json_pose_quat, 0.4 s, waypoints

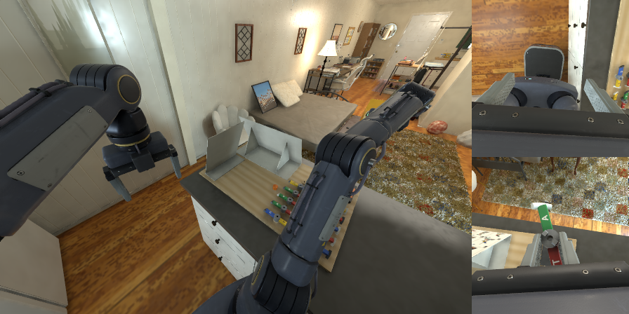R 158 -846 383, 25 -59 -77, -92 -39 0, 26. L 374 -52 407, 0 0 -100, 0 -100 0, 110. Base. Camera 40 -55 700, 62 -47 -62, -60 -80 0
{"right": {"position": [0.158, -0.846, 0.383], "rotation": [0.187, 0.784, -0.520, 0.284], "gripper": 0.026}, "left": {"position": [0.374, -0.052, 0.407], "rotation": [0.001, -1.000, 0.000, 0.001], "gripper": 0.110}, "base": [0.000, 0.000, 0.000]}

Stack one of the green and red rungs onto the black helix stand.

{"right": {"position": [0.152, -0.852, 0.353], "rotation": [0.225, 0.710, -0.614, 0.260], "gripper": 0.000}}
